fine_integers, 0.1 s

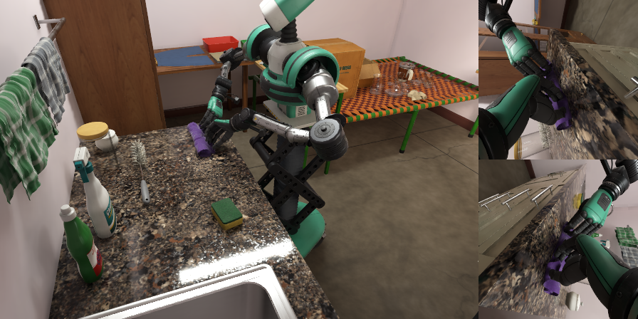R 372 -60 167, 68 1 -73, -2 100 0, 29, tips 15 25 125, 21 69 125, 4 69 125, -13 69 122, -28 71 109. L 374 85 165, 68 1 -73, -1 100 0, 20, tips 15 -32 123, 21 -66 125, 4 -67 125, -13 -63 122, -28 -66 109. Base. Camera 606 1126 826, -26 -78 -57, -95 32 -1
37248,-5983,16688,-174,23934,125,2911,1509,2460,12463,2081,6886,12516,405,6856,12506,-1269,6916,12164,-2783,7146,10887,37357,8492,16528,-108,23964,94,1963,1532,-3151,12319,2100,-6570,12500,395,-6660,12503,-1262,-6345,12165,-2785,-6558,10910,0,0,0

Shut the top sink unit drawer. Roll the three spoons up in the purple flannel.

36777,-6535,18630,-172,25169,138,3310,1517,2264,12461,2077,7077,12516,405,7156,12506,-1269,7216,12164,-2781,7340,10887,36731,9009,18572,-39,25188,-46,3040,1532,-2251,12419,2100,-7070,12500,395,-7160,12503,-1262,-7145,12165,-2785,-7358,10910,2,0,0
